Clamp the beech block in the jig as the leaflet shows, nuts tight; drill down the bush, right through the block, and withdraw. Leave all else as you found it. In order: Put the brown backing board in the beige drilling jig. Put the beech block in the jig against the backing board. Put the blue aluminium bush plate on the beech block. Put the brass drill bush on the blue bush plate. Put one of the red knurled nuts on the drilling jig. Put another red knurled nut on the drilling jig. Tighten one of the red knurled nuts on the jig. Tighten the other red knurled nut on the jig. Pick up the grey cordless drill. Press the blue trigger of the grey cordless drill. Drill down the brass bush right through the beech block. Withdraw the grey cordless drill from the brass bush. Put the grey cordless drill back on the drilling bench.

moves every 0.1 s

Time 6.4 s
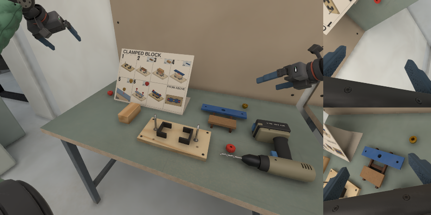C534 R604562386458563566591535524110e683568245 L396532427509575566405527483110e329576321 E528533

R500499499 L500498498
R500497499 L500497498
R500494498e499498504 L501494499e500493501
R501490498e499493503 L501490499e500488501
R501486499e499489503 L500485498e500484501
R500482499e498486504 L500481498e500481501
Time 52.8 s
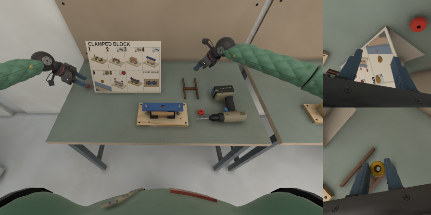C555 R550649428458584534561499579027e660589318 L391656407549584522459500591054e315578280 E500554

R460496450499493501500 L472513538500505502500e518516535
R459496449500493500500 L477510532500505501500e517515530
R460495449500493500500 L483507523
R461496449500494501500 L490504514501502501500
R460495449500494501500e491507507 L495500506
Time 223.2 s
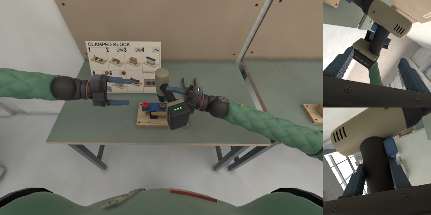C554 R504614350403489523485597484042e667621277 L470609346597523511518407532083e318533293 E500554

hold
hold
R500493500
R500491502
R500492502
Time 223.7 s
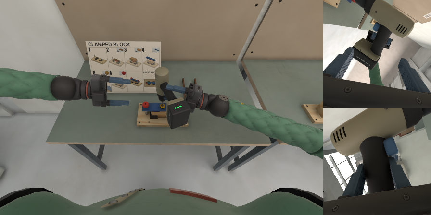C554 R503612351403489523485597483042e668620278 L470609346597523510519407532083e318533293 E500554

hold
hold
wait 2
R501495498
R501494498
R501492499
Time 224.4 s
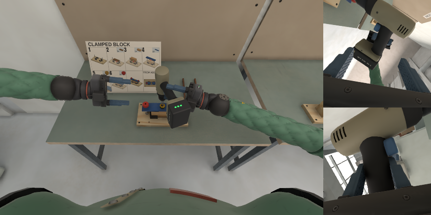C554 R504612351403489523485597483042e668619278 L470609346597523510519407532083e318533293 E500554

R500489499500500501500
R500487499
R500486498
R501486499
R501487498
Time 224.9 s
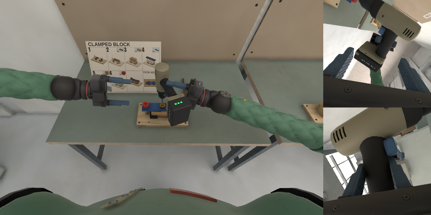C554 R504607351403489523485597482042e669617280 L470609346597523510519407532083e318533293 E500554

R501486499
R500487499
R500487499
R500486498
R501486498
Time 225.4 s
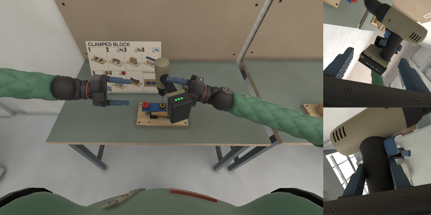C555 R503601351403489523485597482042e670613283 L470609346597523510519407532083e318533293 E500554

R500487499
R500491499
hold
hold
hold
R500489499503499499500
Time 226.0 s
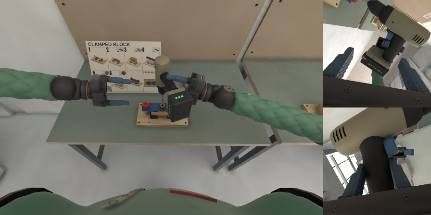C554 R503599351403489523485597483042e670611284 L470609346597523510519407532083e318533293 E500554

R501482499506498496500
R507480500510497492500
R514483502513495490500
R522491504516492489500
R529499507518491488500
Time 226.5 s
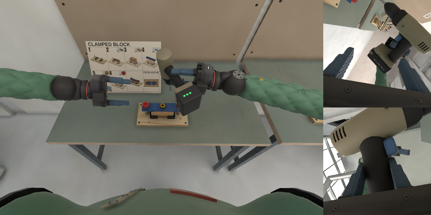C555 R510594352401502511502600504042e677591290 L470609346597523510518407532083e318533293 E500554

R534505509519490487500
R535507509519490487500
R534507509519490488500
R534507510519491488500
R534508510519490488500
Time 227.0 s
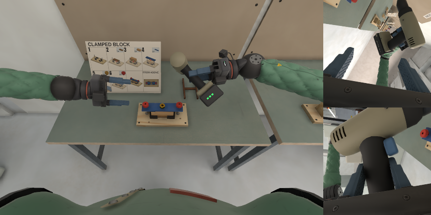C555 R527599357403524497520589540042e682579285 L470609345597523510519407532083e317533293 E500554

R535509510519489488500e503486499
R534511510518487489500
R534512510518487489500
R533513509518486490500
R534514509518485491500
